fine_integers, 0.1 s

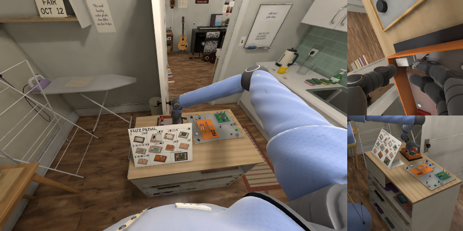R 854 -142 57, 57 -13 -81, -71 42 -57, 27, tips 0 -27 177, 15 26 178, -15 19 176. Base. Camera 138 -16 869, 68 -9 -73, -13 -99 0
85446,-14229,5740,-13696,22500,-5954,2717,0,-2710,17665,1517,2576,17832,-1517,1938,17649,0,0,0

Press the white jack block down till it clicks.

85370,-14203,5927,-13692,22498,-5949,2791,0,-2648,17666,1517,2577,17827,-1517,2374,17805,1,2,-1
